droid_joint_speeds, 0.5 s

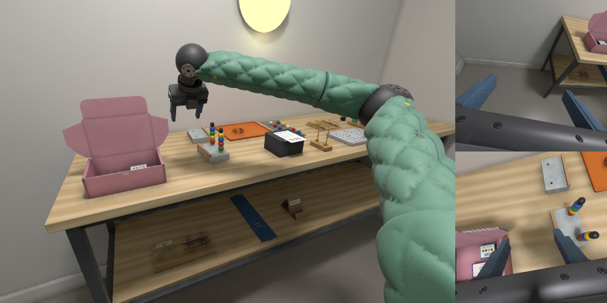R joints 111 57 -92 108 -103 84 59, 819 -325 185, 55 -7 -83, -14 -99 0, 73. L joints -6 66 60 138 -86 91 16, 460 510 235, 77 -26 -58, -32 -95 -1, 110. Torso joints 443. Base. Head -33 24. Camera 135 -49 386, 76 -50 -42, -54 -84 0

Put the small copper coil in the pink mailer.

[-0.02, 0.19, 0.02, -0.25, 0.07, -0.07, -0.46, 0.30, 0.00, 0.00, 0.00, 0.00, 0.00, 0.00, 0.00, 0.00, 0.000, 0.000, 0.000, 0.000, 0.00, 0.00]
